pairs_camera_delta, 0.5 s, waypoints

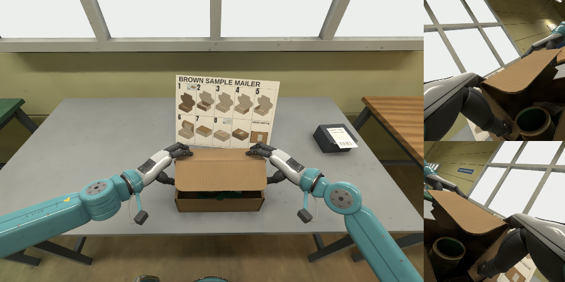R 136 79 559, -53 23 82, -40 -92 0, 76, tips 13 2 124, 21 94 125, 4 92 125. L -90 80 558, 53 22 82, -38 92 0, 79, tips 14 -2 125, 21 -95 126, 4 -97 125. Base. Head 0 48. Camera 1466, 0 -67 -74

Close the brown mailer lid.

R: position x=+12 y=-18 z=-29 rotation rx=-0.3 ry=+0.1 rz=+0.1 grip=+20 thumb thumb_x=+2 thumb_y=-13 thumb_z=-1 index index_x=+1 index_y=+10 index_z=-1 middle middle_x=+0 middle_y=+12 middle_z=+0 | L: position x=-9 y=+4 z=-14 rotation rx=-8.0 ry=+0.3 rz=+1.3 grip=+17 thumb thumb_x=+1 thumb_y=+11 thumb_z=-1 index index_x=+0 index_y=-9 index_z=-1 middle middle_x=+0 middle_y=-8 middle_z=+0 | base forward=+0 left=+0 turn_left=+0.0
